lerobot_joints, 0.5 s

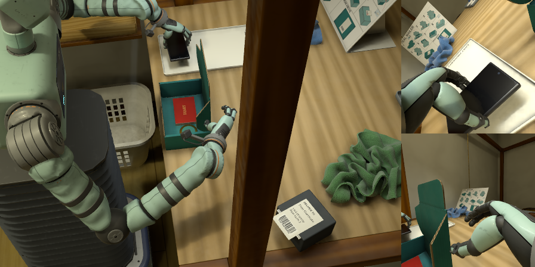R joints 24 21 -10 101 97 -62 19, 492 -55 973, -10 84 -53, 87 33 36, 48, tips 13 9 105, 18 70 105, 4 70 105. L joints 2 53 -3 115 59 -78 49, 433 387 860, 0 0 -100, -100 -4 0, 64, tips 13 0 105, 18 -76 105, 4 -77 105. Torso joints 275. Base. Camera 309 -953 2082, 9 60 -79, 99 -17 -1
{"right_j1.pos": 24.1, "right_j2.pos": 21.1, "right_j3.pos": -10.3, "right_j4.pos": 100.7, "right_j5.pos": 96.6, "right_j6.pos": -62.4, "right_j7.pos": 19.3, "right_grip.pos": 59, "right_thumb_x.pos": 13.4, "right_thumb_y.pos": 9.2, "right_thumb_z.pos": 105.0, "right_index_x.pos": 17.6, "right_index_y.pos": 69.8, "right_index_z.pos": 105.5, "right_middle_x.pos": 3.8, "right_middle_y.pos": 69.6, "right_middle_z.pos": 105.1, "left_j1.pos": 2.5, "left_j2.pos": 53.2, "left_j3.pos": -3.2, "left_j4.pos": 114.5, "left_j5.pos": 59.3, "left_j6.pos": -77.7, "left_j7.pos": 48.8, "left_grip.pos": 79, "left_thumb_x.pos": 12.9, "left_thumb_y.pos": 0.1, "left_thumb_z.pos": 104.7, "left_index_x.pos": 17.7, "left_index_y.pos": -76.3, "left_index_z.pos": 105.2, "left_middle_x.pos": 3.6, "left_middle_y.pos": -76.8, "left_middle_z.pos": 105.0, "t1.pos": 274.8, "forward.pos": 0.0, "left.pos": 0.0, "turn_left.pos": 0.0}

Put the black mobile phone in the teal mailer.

{"right_j1.pos": 24.0, "right_j2.pos": 21.1, "right_j3.pos": -10.3, "right_j4.pos": 100.6, "right_j5.pos": 96.6, "right_j6.pos": -62.4, "right_j7.pos": 19.3, "right_grip.pos": 60, "right_thumb_x.pos": 13.2, "right_thumb_y.pos": 9.2, "right_thumb_z.pos": 105.0, "right_index_x.pos": 17.6, "right_index_y.pos": 70.2, "right_index_z.pos": 104.7, "right_middle_x.pos": 3.9, "right_middle_y.pos": 69.8, "right_middle_z.pos": 105.1, "left_j1.pos": 11.6, "left_j2.pos": 50.7, "left_j3.pos": -11.3, "left_j4.pos": 130.4, "left_j5.pos": 62.5, "left_j6.pos": -101.3, "left_j7.pos": 72.2, "left_grip.pos": 61, "left_thumb_x.pos": 14.5, "left_thumb_y.pos": -28.8, "left_thumb_z.pos": 102.7, "left_index_x.pos": 17.0, "left_index_y.pos": -55.8, "left_index_z.pos": 104.0, "left_middle_x.pos": 4.0, "left_middle_y.pos": -67.0, "left_middle_z.pos": 104.0, "t1.pos": 274.9, "forward.pos": -0.1, "left.pos": 0.0, "turn_left.pos": 0.0}
